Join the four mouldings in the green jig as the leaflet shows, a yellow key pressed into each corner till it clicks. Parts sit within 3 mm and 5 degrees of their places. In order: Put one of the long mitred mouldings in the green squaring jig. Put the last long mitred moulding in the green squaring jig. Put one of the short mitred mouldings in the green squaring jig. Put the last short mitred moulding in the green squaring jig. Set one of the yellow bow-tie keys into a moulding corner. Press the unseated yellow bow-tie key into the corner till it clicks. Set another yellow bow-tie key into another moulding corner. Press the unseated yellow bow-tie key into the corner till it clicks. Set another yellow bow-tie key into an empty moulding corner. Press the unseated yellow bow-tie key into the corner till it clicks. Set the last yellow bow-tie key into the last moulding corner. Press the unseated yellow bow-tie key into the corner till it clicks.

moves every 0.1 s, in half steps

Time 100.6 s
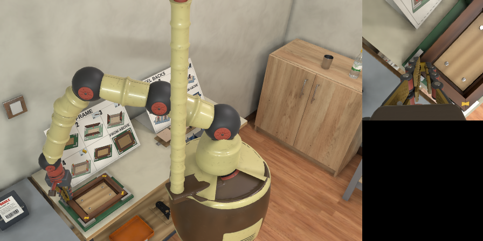C540 R384814488502599516600498501009e438655475

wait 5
R504494499500500500510
R504494499500500500505
hold
hold
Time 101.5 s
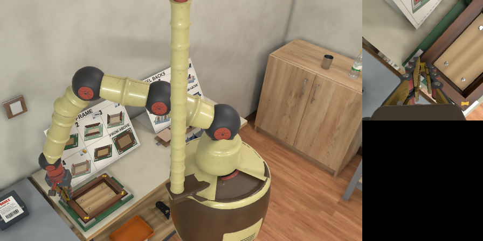C540 R384814488502599516600498501009e438655475

hold
hold
R502494498492500501500
R504488497478500504500
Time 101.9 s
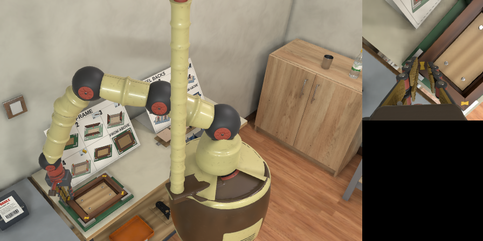C540 R385814487502599514600498501020e438655476

R508484501472500505500
R521488506478500504500
R523498506
R516506501496500499500
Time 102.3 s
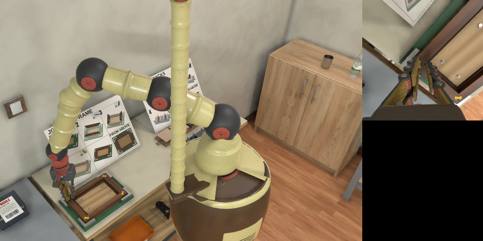C540 R387813488499600501600501501015e440652483

R508514499
R506516499
R508516499
R512518500
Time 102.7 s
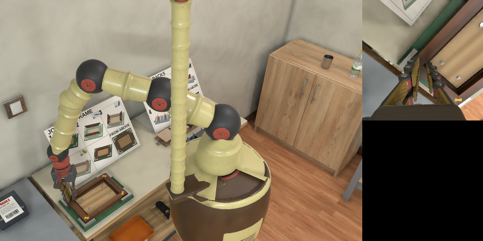C540 R388815488500600500600500501014e439654483

R514520500
hold
hold
R514494500499500496540
